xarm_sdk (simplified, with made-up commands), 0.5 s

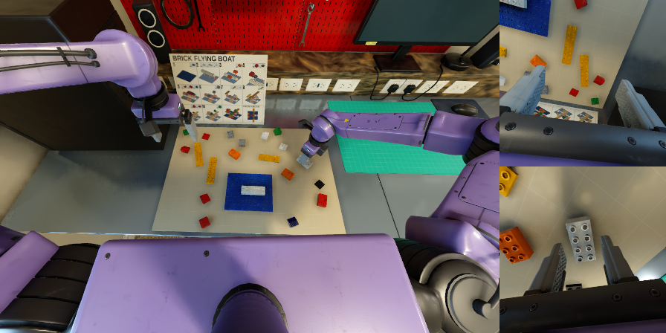R 469 -256 59, -1 0 -100, 67 -75 -1, 47. L 411 200 300, 0 0 -100, 0 100 0, 94. Base. Head -1 63. Camera 113 -1 684, 45 -1 -89, -2 -100 0
right.set_servo_cartesian([468.9, -255.9, 58.9, -179.7, 0.1, 41.7])
right.set_gripper_position(429)
left.set_servo_cartesian([410.9, 200.0, 300.2, -180.0, -0.1, 180.0])
left.set_gripper_position(850)
base.move(0.0, 0.0, 0.0)
head.move(-1.3, 63.1)

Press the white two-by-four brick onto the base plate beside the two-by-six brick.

right.set_servo_cartesian([467.9, -256.1, 31.5, -179.7, 0.2, 41.8])
left.set_servo_cartesian([410.9, 200.0, 300.1, -180.0, -0.1, 180.0])
head.move(-1.2, 63.0)
